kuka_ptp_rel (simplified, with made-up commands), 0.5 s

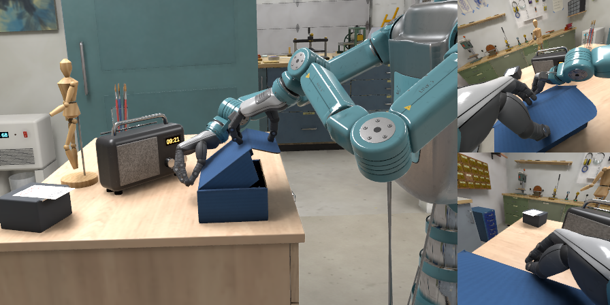R joints 66 19 -71 66 44 -34 68, 655 -16 61, 9 59 -81, 100 -5 7, 0, tips 14 42 123, 21 51 125, 4 50 125. L joints 59 25 -57 118 32 -84 78, 490 9 170, 4 -42 -91, -100 1 -5, 58, tips 15 -9 124, 21 -83 125, 4 -82 126. Torso joints 331. Base. Camera 550 1174 439, 0 -97 -25, -100 1 -4

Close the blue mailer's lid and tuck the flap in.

R: PTP_REL {A1 0.03, A2 -0.05, A3 -0.04, A4 -0.18, A5 0.17, A6 0.09, A7 -0.15}
R: SET_middle({middle_x -0.1, middle_y -1.0, middle_z 0.1})
L: PTP_REL {A1 -6.74, A2 2.37, A3 -4.93, A4 2.15, A5 -21.00, A6 10.30, A7 1.92}
L: GRIP(57.8)
L: SET_thumb({thumb_x 0.3, thumb_y -1.0, thumb_z 0.0})
L: SET_middle({middle_x -0.6, middle_y -1.0, middle_z 0.5})
